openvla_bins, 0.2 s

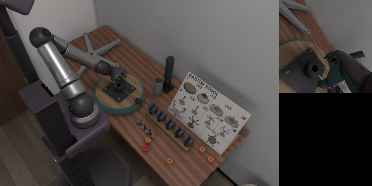R -130 -81 1551, 20 70 69, 54 -67 52, 79, tips 15 0 125, 24 93 126, 7 94 125, -10 40 66, -22 39 60. Base. Camera 1307, 1 -64 -77

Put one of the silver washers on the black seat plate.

129 128 128 128 128 128 208 128 128 128 128 128 128 128 128 128 128 128 128 128 128 128 128 128 128
